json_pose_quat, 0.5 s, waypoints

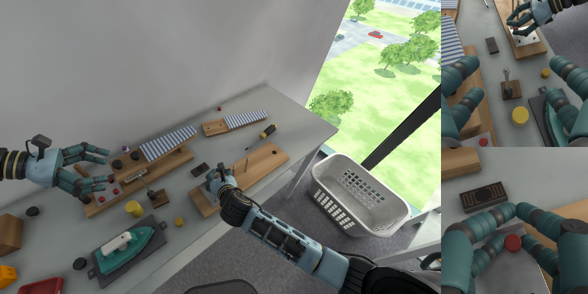R 488 -50 859, 81 12 -57, 15 -99 1, 0, tips 19 -5 130, 19 8 130, -19 13 131, -19 -16 131. L 432 249 1055, 15 -83 -53, -98 -17 0, 64, tips 19 40 131, 19 -40 131, -19 -40 131, -19 41 131. Base. Head -8 51. Camera 127 -9 1469, 63 -9 -78, -15 -99 0
{"right": {"position": [0.488, -0.050, 0.859], "rotation": [0.033, -0.884, -0.070, -0.461], "gripper": 0.000, "thumb": [0.019, -0.005, 0.130], "index": [0.019, 0.008, 0.130], "middle": [-0.019, 0.013, 0.131], "ring": [-0.019, -0.016, 0.131]}, "left": {"position": [0.432, 0.249, 1.055], "rotation": [0.312, 0.671, -0.562, 0.370], "gripper": 0.064, "thumb": [0.019, 0.040, 0.131], "index": [0.019, -0.040, 0.131], "middle": [-0.019, -0.040, 0.131], "ring": [-0.019, 0.041, 0.131]}, "base": [0.000, 0.000, 0.000], "head": [-0.146, 0.886]}

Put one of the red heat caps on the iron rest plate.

{"right": {"position": [0.487, -0.050, 0.864], "rotation": [0.033, -0.885, -0.069, -0.460], "gripper": 0.023, "thumb": [0.019, -0.020, 0.131], "index": [0.019, 0.020, 0.131], "middle": [-0.019, 0.020, 0.131], "ring": [-0.019, -0.019, 0.131]}, "left": {"position": [0.432, 0.250, 1.055], "gripper": 0.065, "index": [0.019, -0.041, 0.131], "middle": [-0.019, -0.041, 0.131], "ring": [-0.019, 0.040, 0.131]}}
